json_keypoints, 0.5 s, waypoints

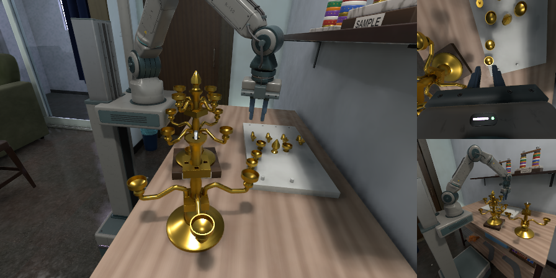R 531 -248 214, 3 13 -99, 98 -18 0, 25. Base. Camera 439 -885 439, -9 89 -45, 99 12 3
{"arm": {"points": [528.0, -263.5, 333.0, 508.8, -244.1, 214.0, 553.2, -252.4, 214.1]}, "base": [0.0, 0.0, 0.000]}

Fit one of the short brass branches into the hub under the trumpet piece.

{"arm": {"points": [559.4, -85.9, 241.2, 536.7, -78.4, 121.5, 581.9, -78.5, 121.4]}}
